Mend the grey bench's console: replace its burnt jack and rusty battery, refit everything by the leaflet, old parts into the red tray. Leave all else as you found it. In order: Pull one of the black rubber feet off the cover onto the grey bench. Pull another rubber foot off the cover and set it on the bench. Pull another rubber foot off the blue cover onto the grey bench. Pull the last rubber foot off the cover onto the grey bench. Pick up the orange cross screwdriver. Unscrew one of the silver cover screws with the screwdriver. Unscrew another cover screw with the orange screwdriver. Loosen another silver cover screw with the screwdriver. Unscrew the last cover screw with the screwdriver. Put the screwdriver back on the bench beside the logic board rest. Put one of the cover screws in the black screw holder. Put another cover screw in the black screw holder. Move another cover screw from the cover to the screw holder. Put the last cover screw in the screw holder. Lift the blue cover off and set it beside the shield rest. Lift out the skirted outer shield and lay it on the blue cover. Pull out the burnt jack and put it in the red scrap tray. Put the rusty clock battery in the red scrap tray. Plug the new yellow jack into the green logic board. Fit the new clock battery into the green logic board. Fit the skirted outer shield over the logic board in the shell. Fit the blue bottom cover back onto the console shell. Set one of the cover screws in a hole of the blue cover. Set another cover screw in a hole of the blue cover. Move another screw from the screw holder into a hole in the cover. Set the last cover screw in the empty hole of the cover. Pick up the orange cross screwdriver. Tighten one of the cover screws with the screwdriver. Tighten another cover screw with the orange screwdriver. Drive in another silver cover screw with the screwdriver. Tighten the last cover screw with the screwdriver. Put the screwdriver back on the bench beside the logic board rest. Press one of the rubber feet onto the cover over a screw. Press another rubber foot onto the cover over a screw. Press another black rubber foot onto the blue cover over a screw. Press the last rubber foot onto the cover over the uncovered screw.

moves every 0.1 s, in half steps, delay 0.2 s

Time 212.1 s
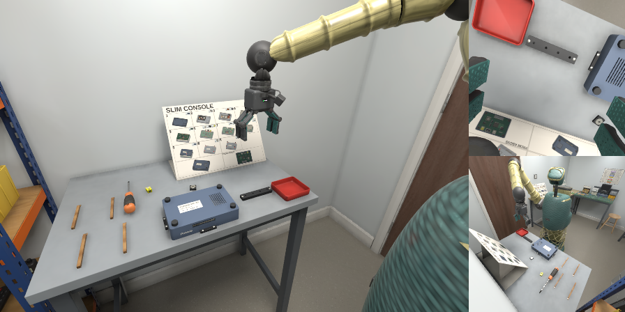C526 R517561417499600500414499450112e630469397

hold
R500498500
R500490500e500490500
R500480500e500480500
R498470499e500470500
R498464499e500464500
R500456500e501458498
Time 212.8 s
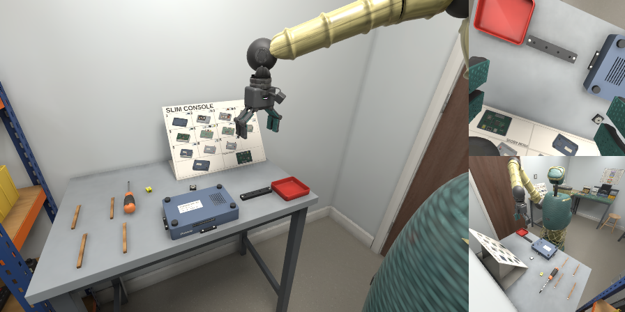C526 R517558418499600500414499450112e630465397

R501448498e503456497
R501452498e501458498
R500458500e500460500
R500462500e499460502
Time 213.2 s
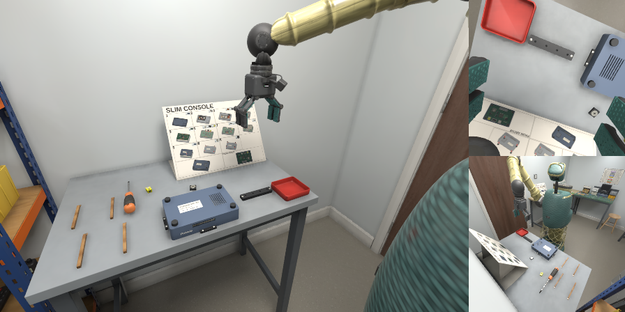C526 R517548417499600500414499450112e631456397

R498460499e500458500
R498458499e498458499
R500460500e500460500
R500458500e500460500
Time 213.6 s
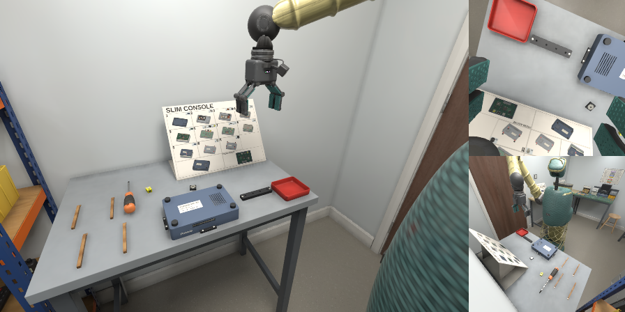C526 R517539417499600500414499450112e631447397

R500460500e500460500
R498460499e500460500
R498462499e499460502
R500460500e500458500
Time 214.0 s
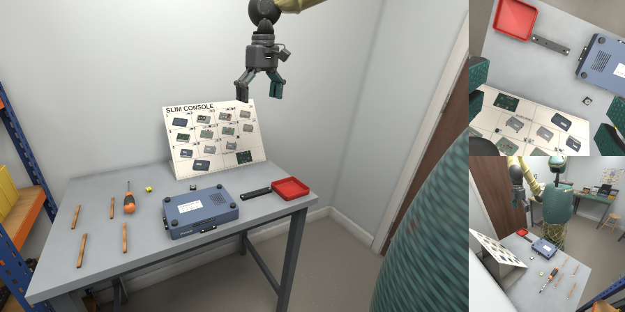C526 R517530418499600500414499450112e631439397

R500456500e501458498
R501458498e500460500
R500460497e500460500
R500460500e500460500
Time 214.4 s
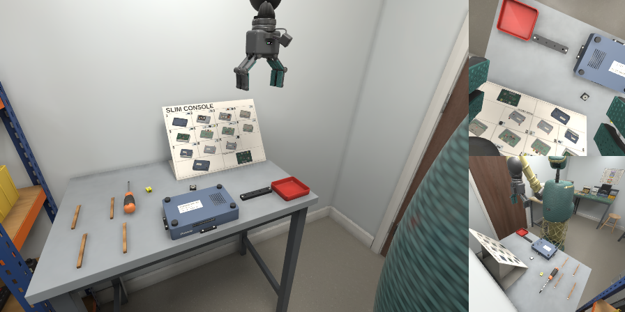C526 R517521418499600500414499450112e631430397

R500458500e500460500
R500460500e500460500
R498462499e499460502
R498460499e499458502
